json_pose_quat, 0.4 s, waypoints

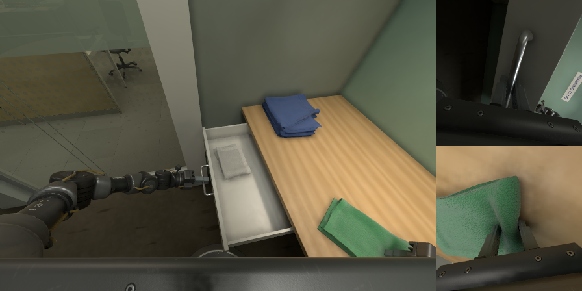R 155 -572 869, 18 18 -97, -66 -71 -25, 35. L 487 62 759, 17 -91 -37, 7 -36 93, 12. Base. Head 0 52. Camera 125 0 1496, 62 0 -78, 0 -100 0
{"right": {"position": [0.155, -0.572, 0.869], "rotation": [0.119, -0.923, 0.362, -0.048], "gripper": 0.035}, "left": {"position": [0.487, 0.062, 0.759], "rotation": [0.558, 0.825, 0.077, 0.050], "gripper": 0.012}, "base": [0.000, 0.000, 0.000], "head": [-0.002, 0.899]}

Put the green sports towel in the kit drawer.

{"right": {"position": [0.159, -0.569, 0.868], "rotation": [0.153, -0.918, 0.360, -0.058], "gripper": 0.025}, "left": {"position": [0.488, 0.062, 0.759], "rotation": [0.558, 0.825, 0.076, 0.051], "gripper": 0.000}}
